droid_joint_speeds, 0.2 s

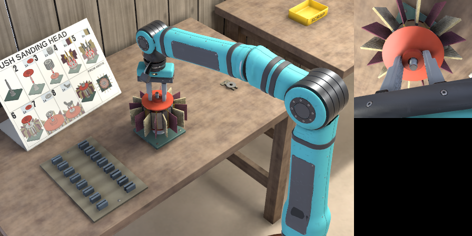R joints -11 -2 102 0 80 54, 628 111 955, 0 0 -100, 68 73 0, 34. Camera -522 830 2025, 62 -43 -65, -59 -81 -3

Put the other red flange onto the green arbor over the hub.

[0.00, 0.00, 0.00, 0.01, -0.05, -0.61, 0.78]
